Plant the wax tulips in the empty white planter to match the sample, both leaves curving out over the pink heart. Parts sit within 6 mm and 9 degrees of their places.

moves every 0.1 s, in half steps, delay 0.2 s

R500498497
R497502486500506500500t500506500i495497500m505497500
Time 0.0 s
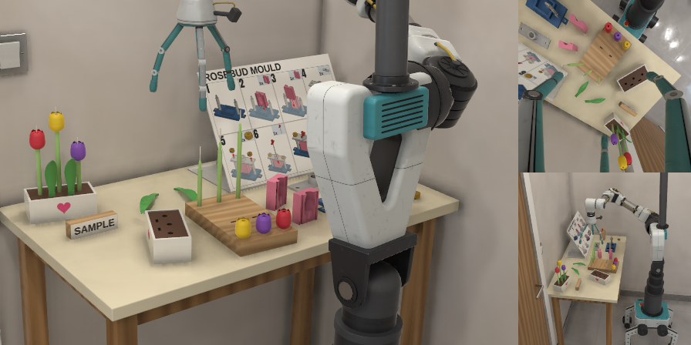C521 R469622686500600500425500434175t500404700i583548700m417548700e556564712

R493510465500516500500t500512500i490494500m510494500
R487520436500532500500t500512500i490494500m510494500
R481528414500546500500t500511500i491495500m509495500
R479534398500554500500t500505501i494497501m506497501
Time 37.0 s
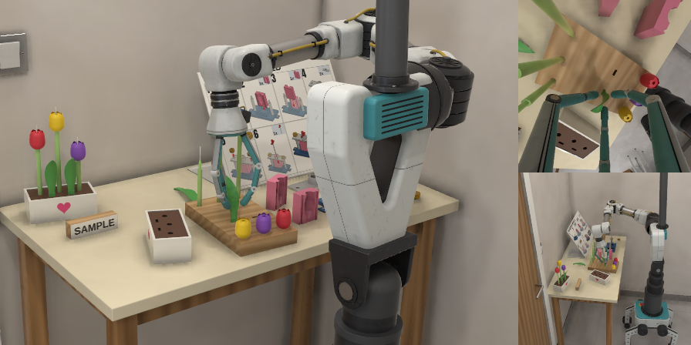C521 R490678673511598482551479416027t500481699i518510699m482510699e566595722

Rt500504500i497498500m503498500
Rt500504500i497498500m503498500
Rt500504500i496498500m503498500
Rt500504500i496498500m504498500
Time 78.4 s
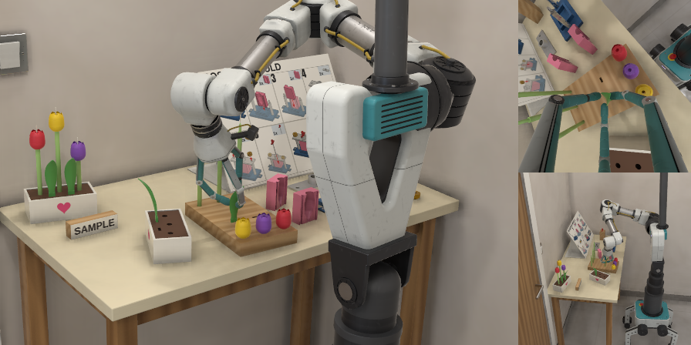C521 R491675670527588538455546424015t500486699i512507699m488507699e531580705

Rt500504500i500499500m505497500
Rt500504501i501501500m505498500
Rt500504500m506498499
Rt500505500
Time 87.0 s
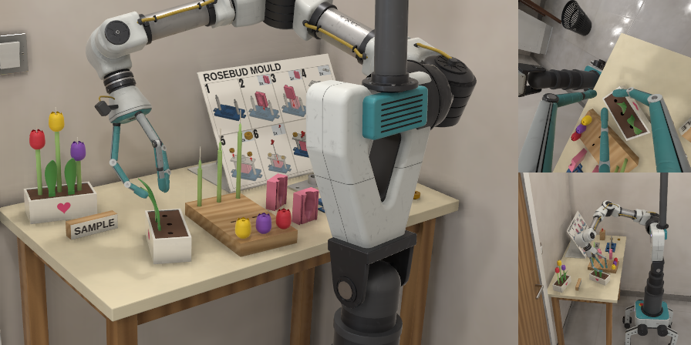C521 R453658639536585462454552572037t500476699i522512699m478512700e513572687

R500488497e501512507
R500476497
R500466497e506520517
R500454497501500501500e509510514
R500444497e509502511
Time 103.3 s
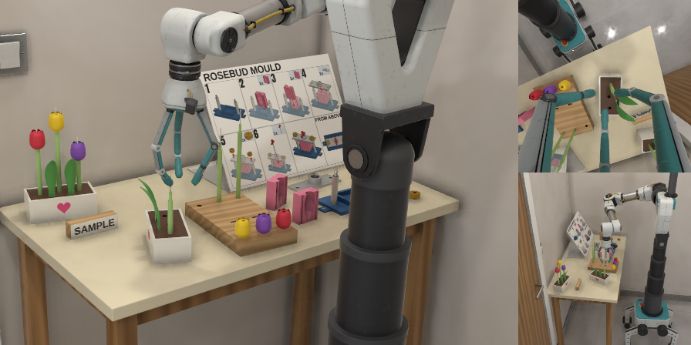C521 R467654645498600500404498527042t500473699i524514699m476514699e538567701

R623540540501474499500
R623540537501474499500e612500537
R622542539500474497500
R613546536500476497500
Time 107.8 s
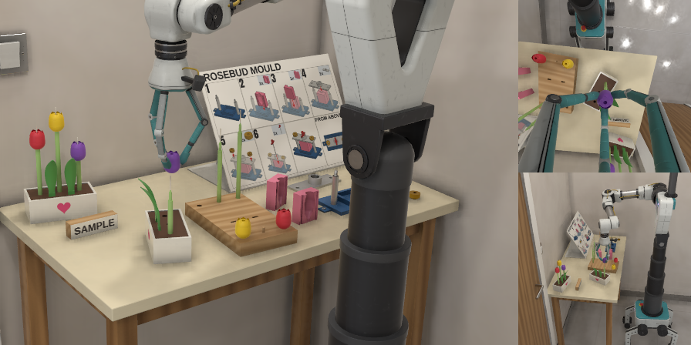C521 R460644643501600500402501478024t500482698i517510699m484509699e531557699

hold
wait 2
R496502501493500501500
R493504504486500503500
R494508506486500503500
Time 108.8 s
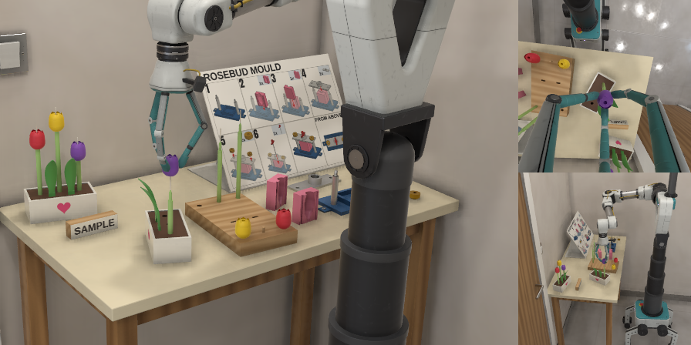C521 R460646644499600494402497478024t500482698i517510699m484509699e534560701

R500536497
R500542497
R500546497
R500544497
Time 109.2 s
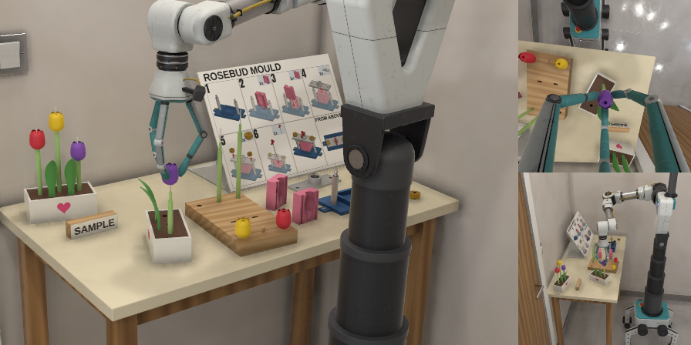C521 R460652644499600494402497478024t500482698i517510699m484509699e534562700

R500538497i482489493m517493494e501516496
R501524499
hold
hold
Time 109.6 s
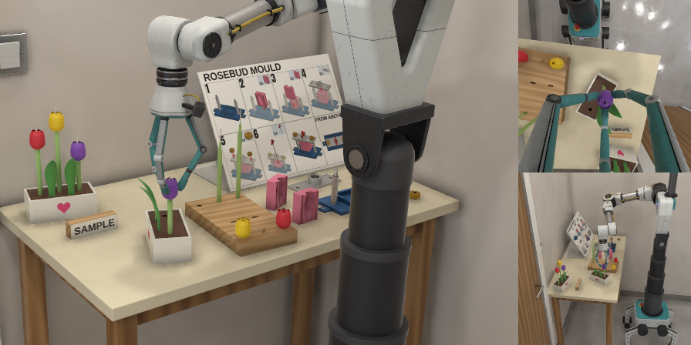C521 R460659644499600494402498478024t500482698i517510699m485509699e534566699

hold
Rt500510497i481491493m517492494
hold
Rt500505499i491495497m508496497
R500502497500502500500t500499500i500499500m501500500
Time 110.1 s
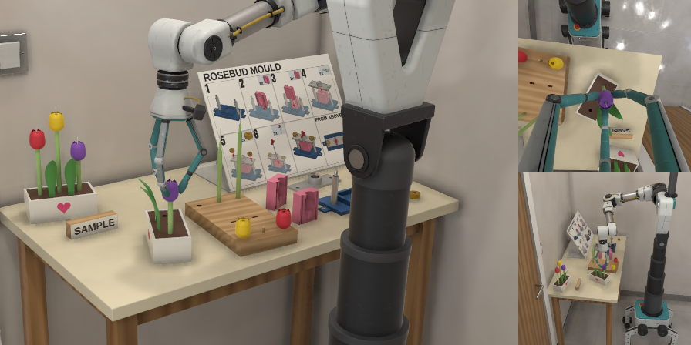C521 R460660644499600494402497478024t500482698i518510699m485510699e534566699

Ri501500500m499500500
Rt500498500i501501500m499501500
R500500497500502500500t500498500i501501500m498501500
Rt500497500i502501500m498502500
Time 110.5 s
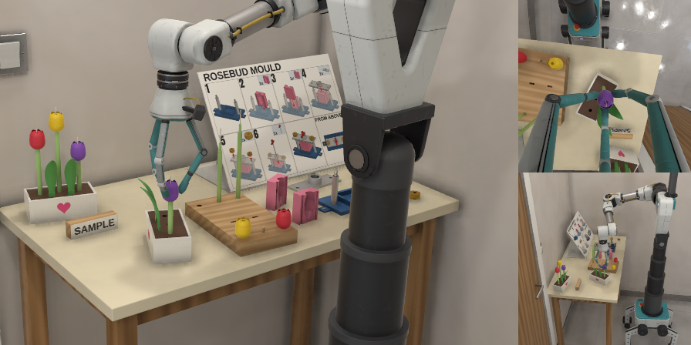C521 R460660644499600494402497479027t500481698i520511700m484510699e534567699

R500482497t500494500i504503500m494503500
R500456500500496500500t500495501m494503500
R506432514500486500500t500496501
R517424537503472500500
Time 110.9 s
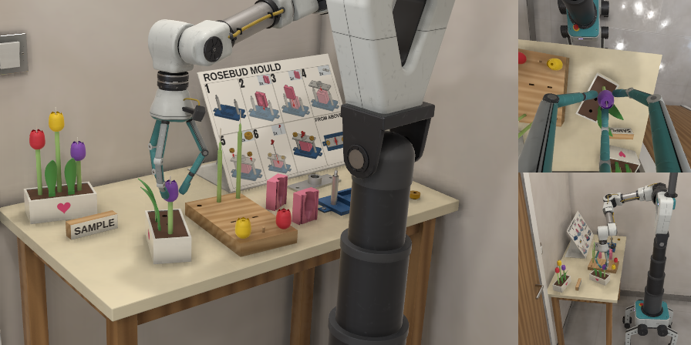C521 R460660644499600493402497479035t500477698i522512700m481512699e535567699

R529430565504458499500
R537442587504448499500
R542454600504442499500e564448543
R545462606503442500500e571454542
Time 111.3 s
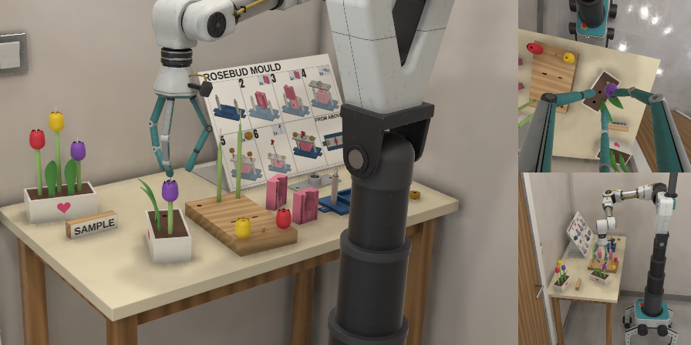C521 R462648649499600495406497466042t500473699i524514700m476514699e538559703

R546464607504442501500e572458538
R547468609506442500500e574466533
R547466609506440500500e577464531
R546466607504440501500
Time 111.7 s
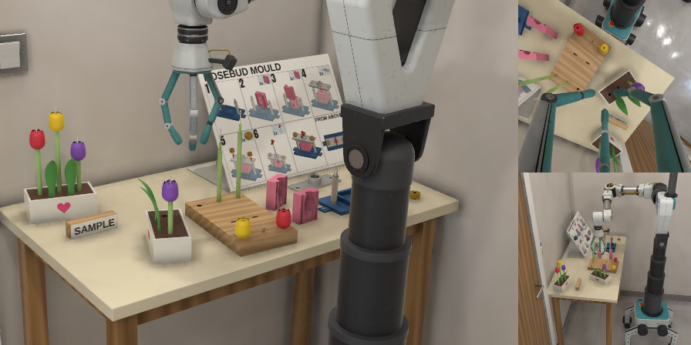C521 R470641668500600496423498437042t500473699i524514700m476514699e550551711

R545470603503442500500
R543474599504446501500
R535496579503456500500
R522526549503472500500
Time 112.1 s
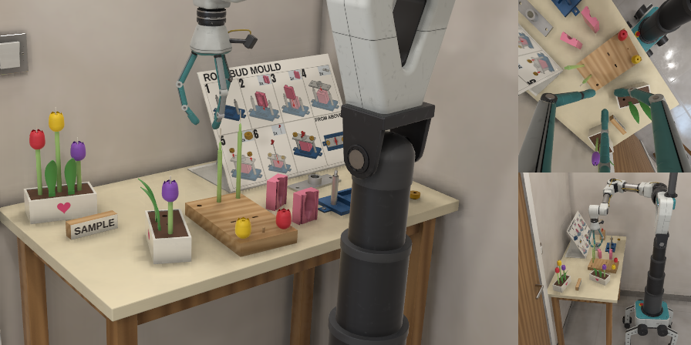C521 R478636687500600499449499414042t500473699i524514700m476514699e563546716

R510540521
R503530506
hold
hold
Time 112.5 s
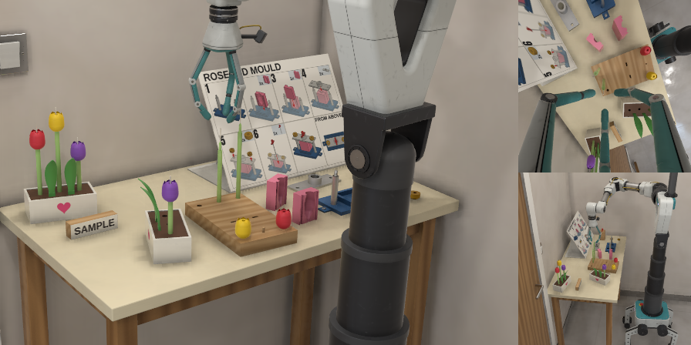C521 R483638698500600500468500405042t500473699i524514700m476514699e570546717

hold
R496524496501500499500t500502500i497498500m502498500
R493550496t500505500i495497500m504497500e487522496
R494574494e482536493
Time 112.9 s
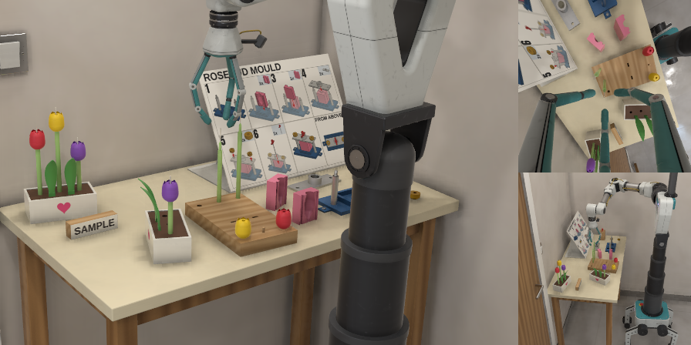C521 R483640698500600500468500405042t500473699i524514700m476514699e570547717

R497580497501500499500i497498499e487538493
R500576497t500506498i491495497m508495498
R501568499t500501500i500499500m501499500
R501544499i502501501
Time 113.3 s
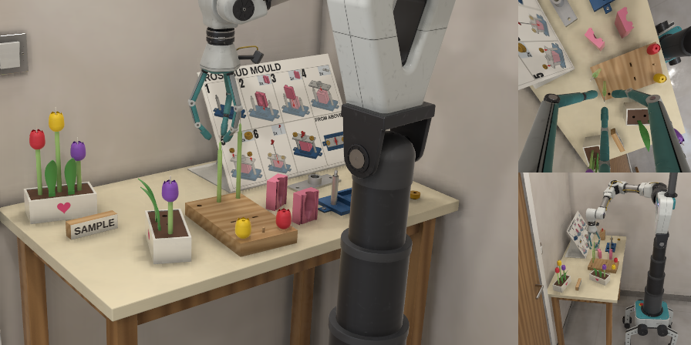C521 R482651698501600501468501405032t500478699i519511699m480511699e567552716

Rt500497501m497502501
hold
hold
hold
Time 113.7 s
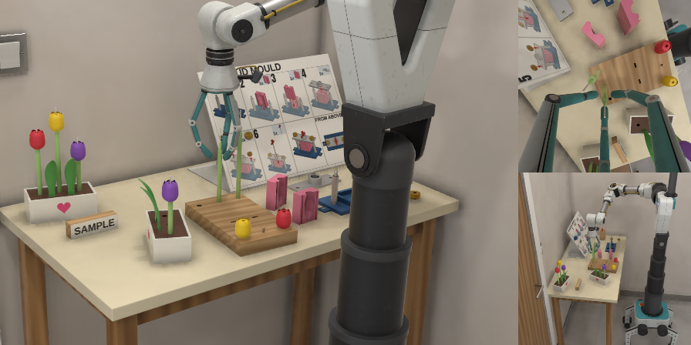C521 R482660699501600501468501405029t500479699i518510699m482510699e566557715

Rt500504500i496498500m504498500
hold
R500498497500502500500t500504500i496498500m504498500
Rt500504500i496498500m504498500
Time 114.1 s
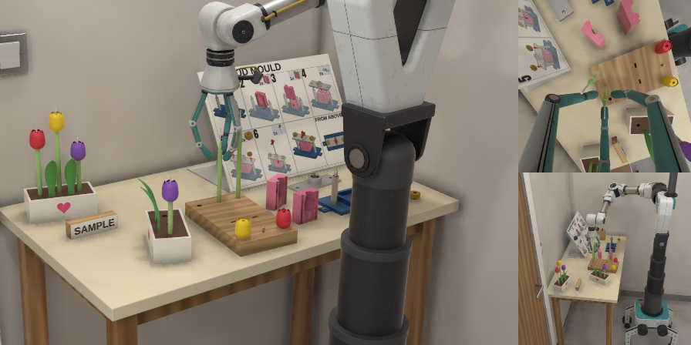C521 R482660699501600501468501405026t500480699i516510699m483509699e566557715

Rt500504500i496498500m504498500
R500498497500502500500t500504500i496498500m504498500
Rt500504500i496498500m504498500
Rt500504500i496498500m504498500
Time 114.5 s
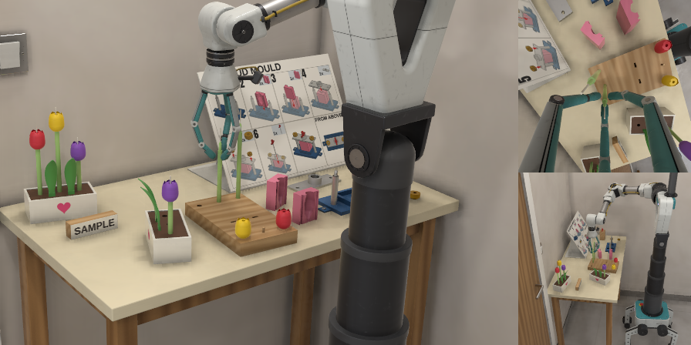C521 R482660699501600501467501406014t500486699i511507699m488507699e566557715

Rt500501500i499499500m500499500
Rt500504498i494496497m506496497
Rt500509496i488492494m512493494
Rt500513495i484491493m517491493
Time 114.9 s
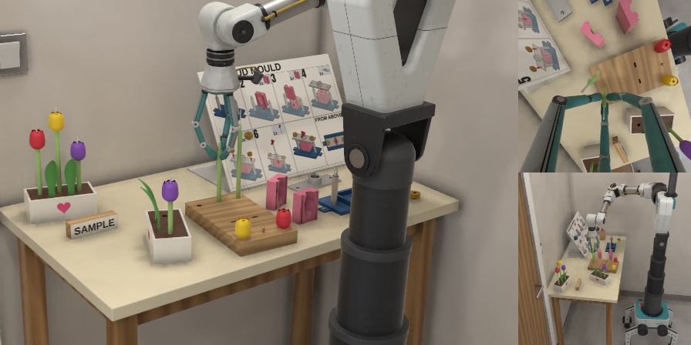C521 R482660699501600501467501406008t500489699i509505699m491505699e566557715

R499482496m516492494
R499456496501498501500
R497432494
R496420490500500500500m515491493
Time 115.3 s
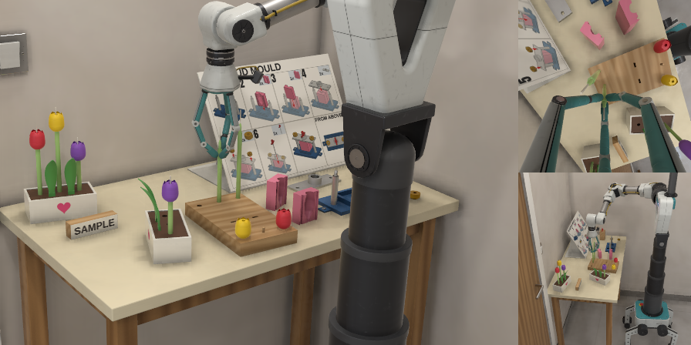C521 R482659698501600501467501406004t500491698i507505698m493504698e566557715

R481424473500510500500e487462502
R463444449499526499500e459474493
R440464421500542500500
R426480402500556500500
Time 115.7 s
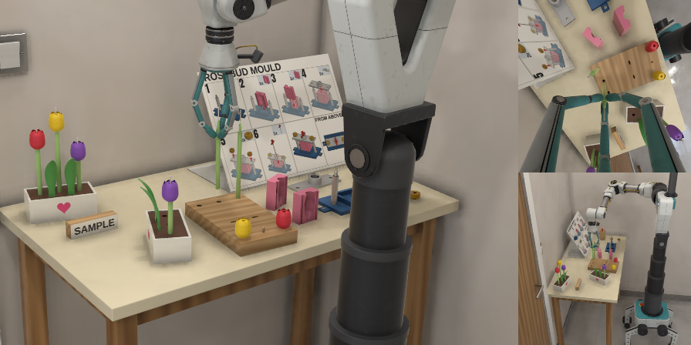C521 R480647696500600501464501407004t500491698i507505698m493504698e567551716

R417486390500562500500
R416490386500564500500
R420492393499562501500e406514455
R429496404500554503500
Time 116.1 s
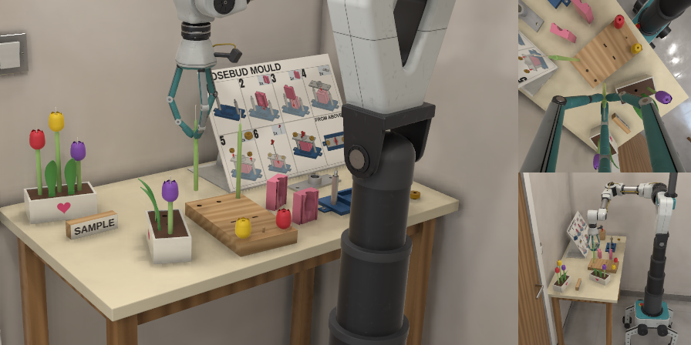C521 R468643680501600501436501423004t500491698i507505698m493504698e553551712

R447510428500542503500
R469530455500526503500
R487538479
hold
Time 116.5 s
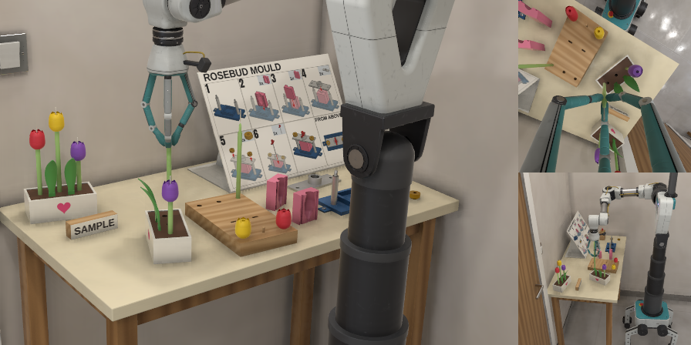C521 R456644665500600500416501445004t500491698i507505698m493504698e538553704

R500510497
hold
hold
hold
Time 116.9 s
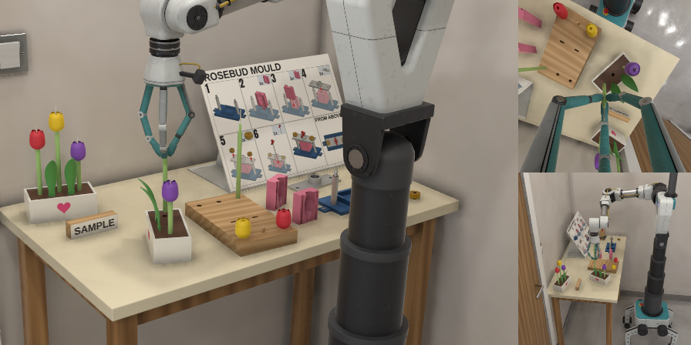C521 R455648664500600500414500448004t500491698i507505698m493504698e536557703

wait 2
R499502496
R497506497
R497510497
R497510497
R500508497
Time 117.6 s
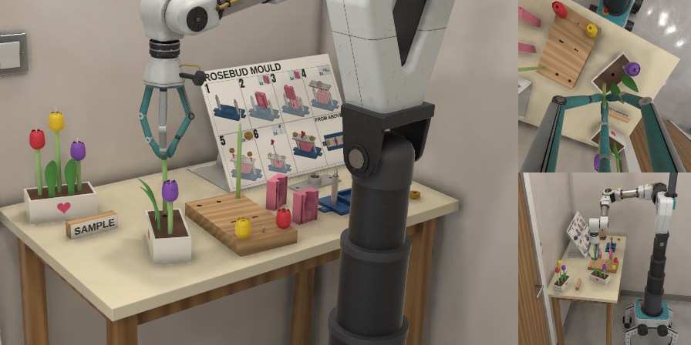C521 R455649664500600500415500448004t500491698i507505698m493504698e536557703

R500508497
R500508497t500511496i485490493m516492493
R500508497
hold
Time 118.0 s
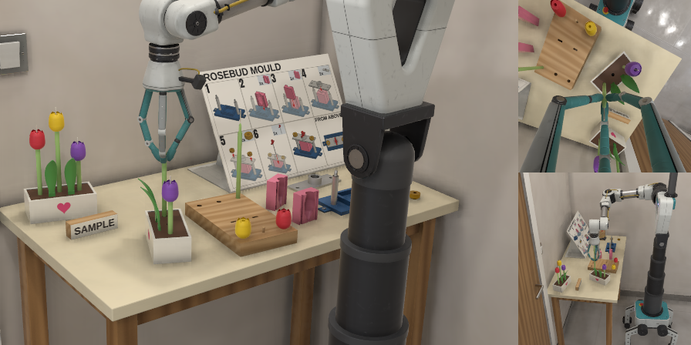C521 R455651664500600500415500448004t500491698i507505698m493504698e536558702

hold
hold
R500512497
R500528497
R500540497
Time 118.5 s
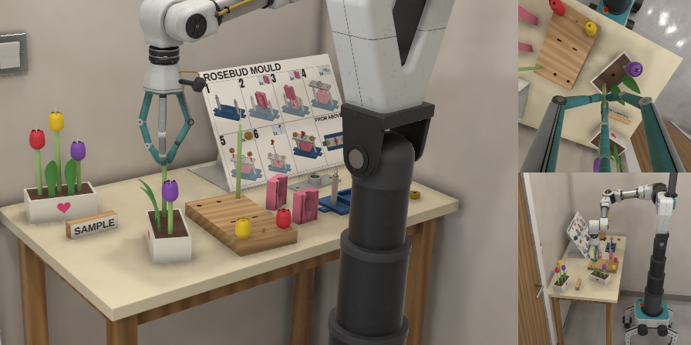C521 R455652664500600500415500448004t500491698i507504698m493504698e536559702

R500540497
R500528497
hold
hold
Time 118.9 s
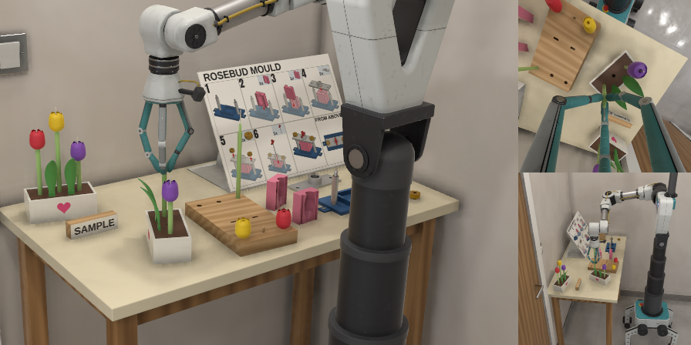C521 R455657664500600500415500448004t500491698i507504698m493504698e536563701

hold
Rt500505498i492496497m508496497
R500500497500502500500t500499500i500500501m500500501
Ri501500500m499500500
Rt500499500i501501500m499501500
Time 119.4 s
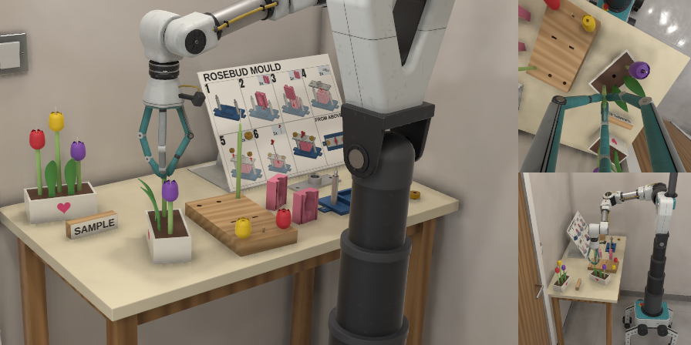C521 R455659664499600500415500448005t500490698i507504698m493504698e536563701

R500500497501502499500t500498500i502501499m499501499
R500494497t500497500i502501500m498501500
R501466496500500500500t500491500i508505500m491505500e501476507
R503436497500496500500t500486501i513508501m486508501
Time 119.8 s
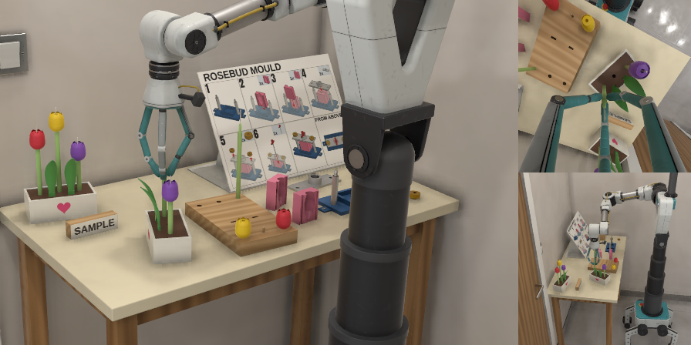C521 R455659664500600500414500449009t500488698i509505699m491506699e536564701

R520416497500494500500i512507501
R542420500500492500500t500494501
R578458501500488500500m497501500
R607502502500482500500t500499500
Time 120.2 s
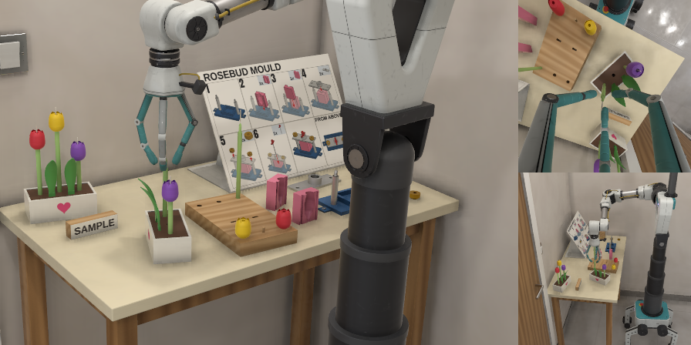C521 R455651664500600500415500448037t500474699i521513699m478513699e536558702

R627534502500480497500m499500500e594512542
R633546502500478497500e599514539
R633548502500478497500e602516533
R632550500500478500500e605518528
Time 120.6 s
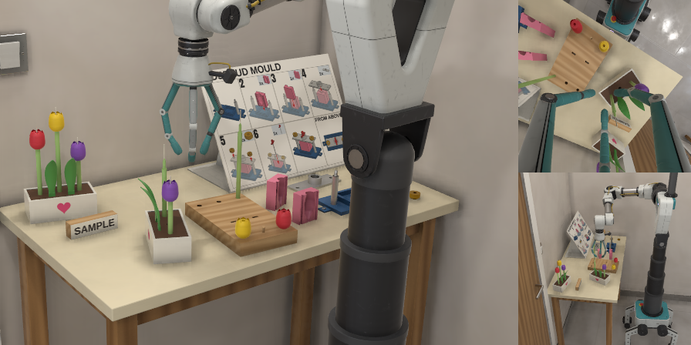C521 R471648665499600500420500440042t500472699i524514700m476514699e549556710

R632550500500480500500
R632550500500480500500
R632552500499480499500
R623554501500480497500
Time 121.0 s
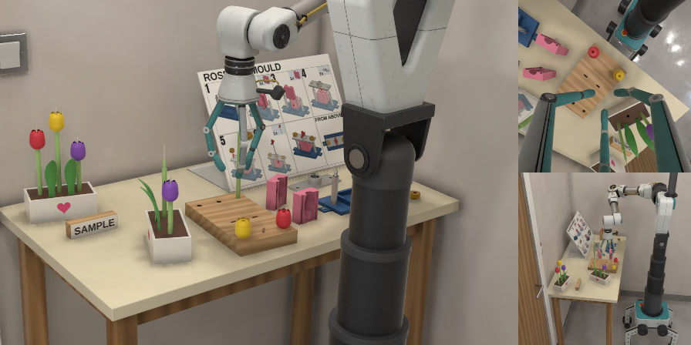C521 R494657666499600501428500431042t500472699i524514700m476514699e567559715

R591564499501486499500
R552568498501490499500
R521552498
hold
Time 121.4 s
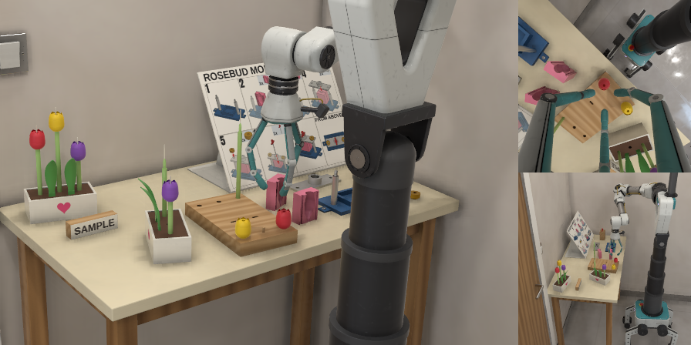C521 R515667666500600500436500423042t500472699i524514700m476514699e585564716

R500506497500500500500
hold
hold
hold
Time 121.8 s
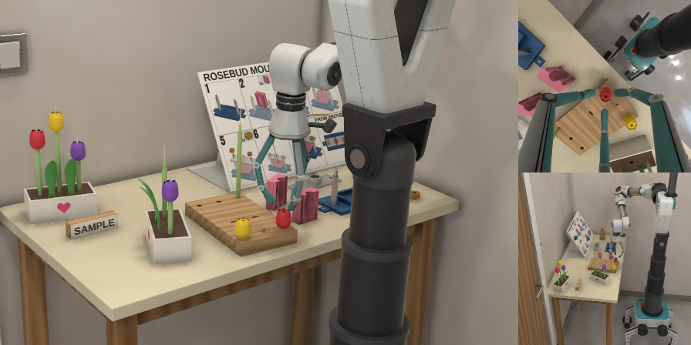C521 R518674666500600500438500422042t500472699i524514700m476514699e587567715

R497518497
R494538497
R496552496e490524493
R494548497
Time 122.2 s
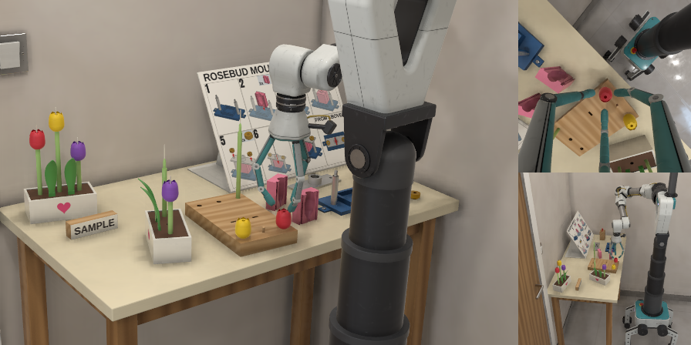C521 R518675666500600500438500422042t500472699i524514700m476514699e587568715

R497532497
hold
hold
hold
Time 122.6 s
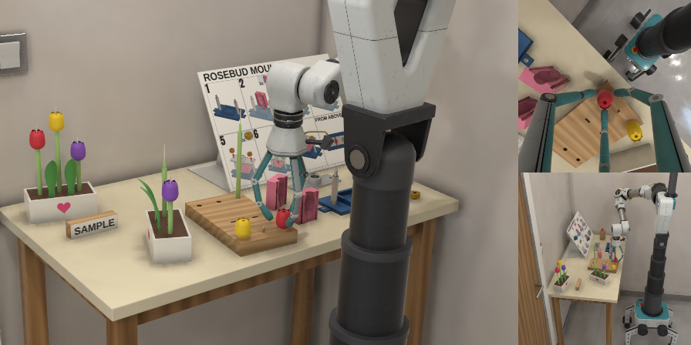C521 R517683666500600500438500422042t500472699i524514700m476514699e584572714

Rt500502500i497498500m502499500
R500498497500502500500t500508500i493495500m507496500
Rt500501500i498499500m502499500
Rt500506499i492496498m508496498
R500498497500502500500t500504500i496498500m503498500
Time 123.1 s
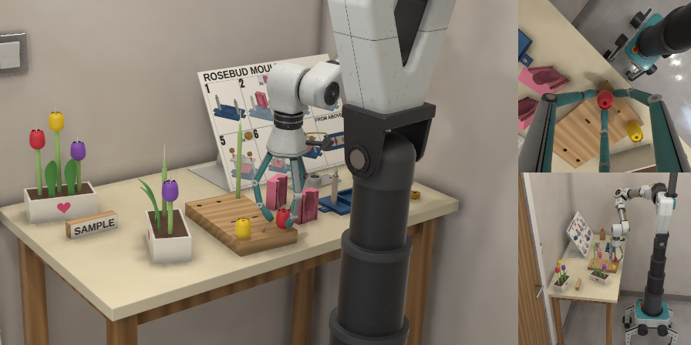C521 R517683666500600500438500422036t500476699i521512700m478512699e584572714

R500494497t500504500
R500472497500500500500t500501500i498498499m502499500
R499446499500498500500t500506498i491494496m509495497
R493424499500496500500t500511496i485491494m516491494
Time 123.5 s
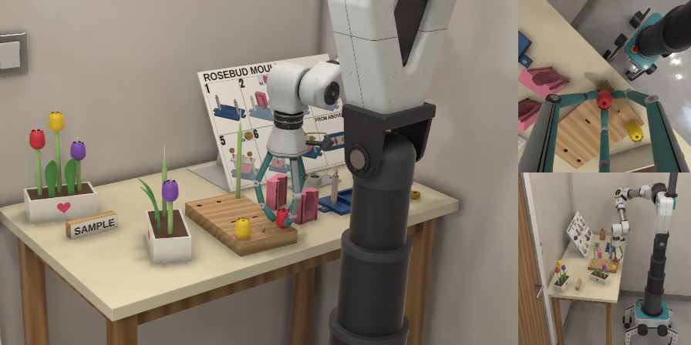C521 R517683666500600500437500423028t500480699i517510700m482510699e585572714

R484416496t500512496i484491494m517491494
R458414495501496499500i484491494m515491494
R429416495501494499500e439450508
R402420494501490499500e415448503
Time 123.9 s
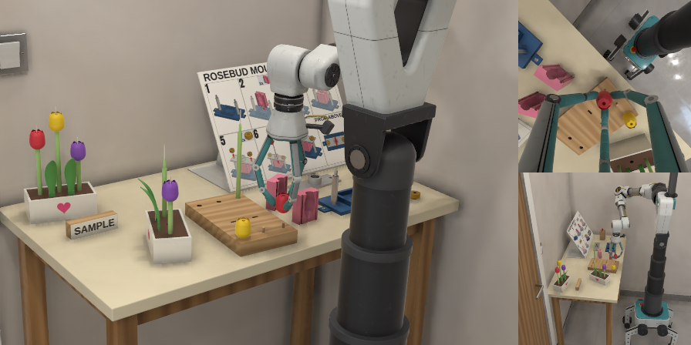C521 R516672666500600500438500422025t500481699i516510699m484510699e585567715

R387422492500490500500e407448498
R381424492500488500500t500509497i487492495m512493495
R381424492500490500500t500507498i490493497m510494497
R380424494500488500500
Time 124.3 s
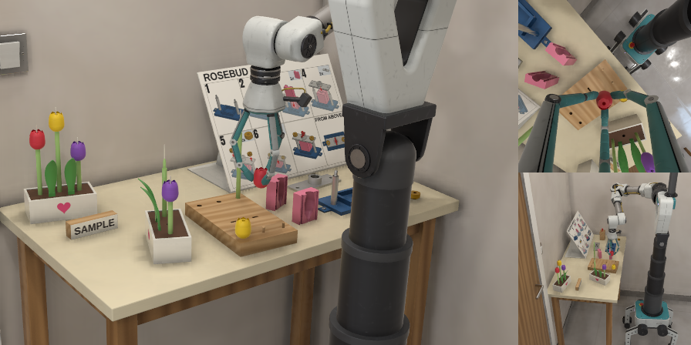C521 R502659666500600500442500419025t500481699i516510699m484510699e572559716

R380422494500490500500
R380422494500490500500
R381424492500490500500
R384428492501488501500
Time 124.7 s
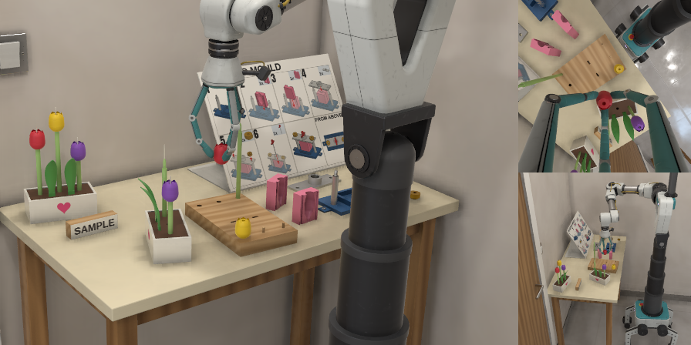C521 R481646665500600500447500415025t500480698i516510699m484510699e555551713

R395440492501490501500
R424474495500492503500e449488472
R456512496e472504483
R483524497e486510492
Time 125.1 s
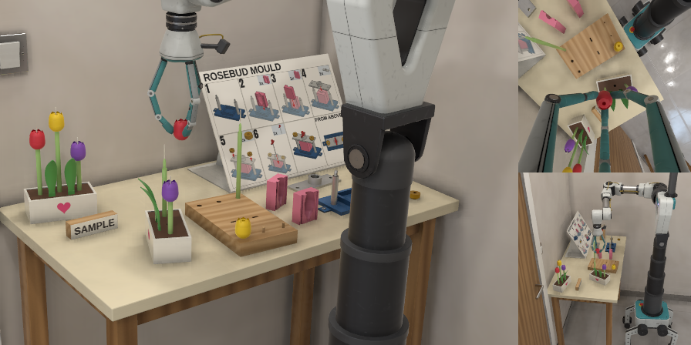C521 R461634664500600500453501412025t500480698i516510699m484510699e540545706

Re496510496
hold
R500498497
hold
